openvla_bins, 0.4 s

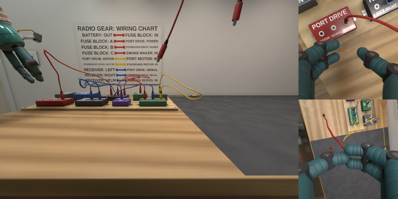R 153 -360 160, -29 82 49, 13 -48 87, 0, tips 0 -7 129, 12 3 130, -12 3 131. L -389 -77 341, 20 86 46, 88 6 -47, 26, tips 0 22 146, 12 -21 147, -12 -21 147. Base. Head 0 13. Camera 125, 0 -98 -22

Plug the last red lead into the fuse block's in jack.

128 128 128 128 128 128 0 128 128 128 128 128 128 128 128 128 128 128 128 128 128 128 53 128 128 128 128 128 128 128 128 128 128 135 128 128 128
